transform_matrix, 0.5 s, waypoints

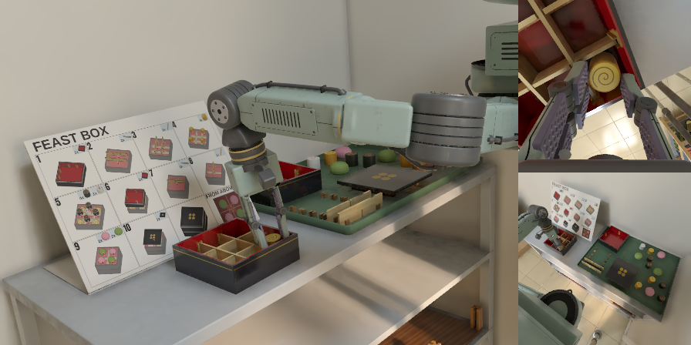R 497 364 63, -7 -16 -98, -40 -90 18, 34. Base. Camera -222 1027 458, 71 -64 -28, -69 -72 -10
matrix: 0.912 -0.405 -0.072 0.497 -0.411 -0.898 -0.160 0.364 0.001 0.175 -0.984 0.063; gripper: 0.034
base: 0.000 0.000 0.000

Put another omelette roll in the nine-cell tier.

matrix: 0.908 -0.413 -0.072 0.497 -0.419 -0.894 -0.159 0.362 0.001 0.175 -0.985 0.080; gripper: 0.046
